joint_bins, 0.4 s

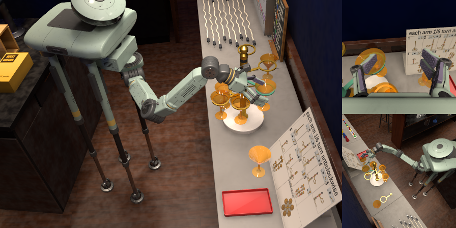R joints 50 94 -44 74 -104 78 3, 927 -141 1176, 80 24 -55, 28 -96 0, 104. Torso joints 595. Base. Camera 1134 -1266 2209, -35 62 -70, 92 38 -12

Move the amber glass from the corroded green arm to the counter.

121 128 125 155 125 123 151 221 128 128 128 128
